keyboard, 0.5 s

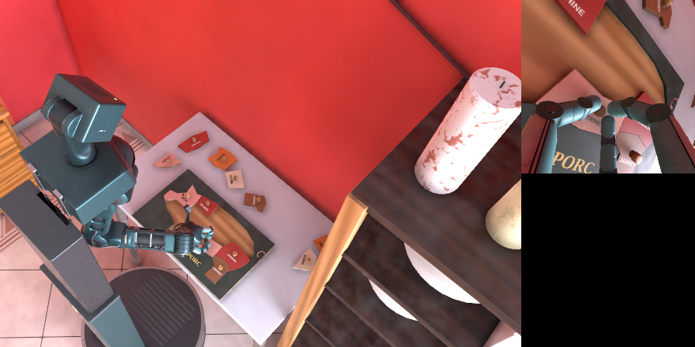R -62 1686 735, 51 81 28, 77 -28 -58, 14, tips 0 -19 152, 7 4 147, -16 9 152. Base. Camera 1736, 7 86 51, 100 -8 0

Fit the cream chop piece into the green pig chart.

> d34 r23 w57 e7 l1 z43 thumb 0 -16 0 index 20 12 4 middle -14 7 0
